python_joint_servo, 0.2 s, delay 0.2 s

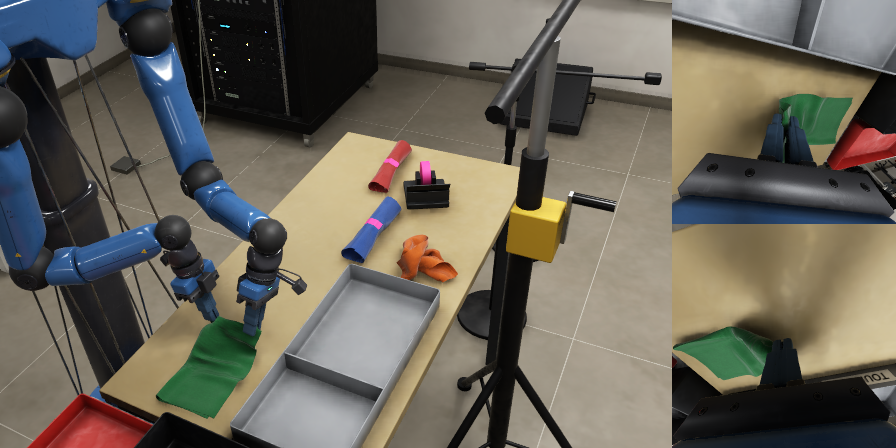R joints -31 -13 121 -6 -97 32, 363 -77 77, 23 1 -97, 5 100 2, 2. L joints -27 19 83 21 -97 -149, 473 -73 77, -11 -33 -94, 3 -94 33, 10. Torso joints 789. Base. Camera 1189 -912 1165, -40 69 -60, 89 46 -6
right.servo_j([-0.534, -0.220, 2.109, -0.112, -1.688, 0.560])
right.gripper.move(0.002)
left.servo_j([-0.473, 0.323, 1.443, 0.358, -1.697, -2.595])
left.gripper.move(0.010)
torso.move(0.789)
base.move(0.000, 0.000, 0.000)

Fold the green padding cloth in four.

right.servo_j([-0.418, -0.319, 2.230, -0.117, -1.638, 0.410])
right.gripper.move(0.000)
left.servo_j([-0.574, 0.370, 1.436, 0.301, -1.680, -2.508])
left.gripper.move(0.005)
